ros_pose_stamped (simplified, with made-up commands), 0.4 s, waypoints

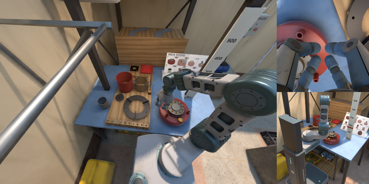R 383 39 177, 0 -1 -100, 94 33 0, 18, tips 0 -19 158, 19 0 158, 0 18 158, -19 0 158. Base. Head 7 53. Camera 14 172 794, 60 7 -79, 12 -99 0
pose: {position: {x: 0.3830, y: 0.0393, z: 0.1770}, orientation: {x: 0.578, y: 0.816, z: -0.003, w: 0.001}}
gripper: {position: 0.0182}
thumb: {thumb_x: 0.0000, thumb_y: -0.0189, thumb_z: 0.1577}
index: {index_x: 0.0185, index_y: 0.0000, index_z: 0.1576}
middle: {middle_x: 0.0000, middle_y: 0.0183, middle_z: 0.1577}
ring: {ring_x: -0.0188, ring_y: 0.0000, ring_z: 0.1577}
base: {forward: 0.0000, left: 0.0000, turn_left: 0.000}
head: {pan: 0.121, tilt: 0.919}

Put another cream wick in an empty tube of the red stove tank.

pose: {position: {x: 0.3174, y: 0.1729, z: 0.1598}, orientation: {x: 0.475, y: 0.880, z: -0.002, w: -0.003}}
gripper: {position: 0.0181}
thumb: {thumb_x: 0.0000, thumb_y: -0.0194, thumb_z: 0.1568}
index: {index_x: 0.0188, index_y: 0.0000, index_z: 0.1577}
middle: {middle_x: 0.0000, middle_y: 0.0182, middle_z: 0.1577}
ring: {ring_x: -0.0199, ring_y: 0.0000, ring_z: 0.1569}
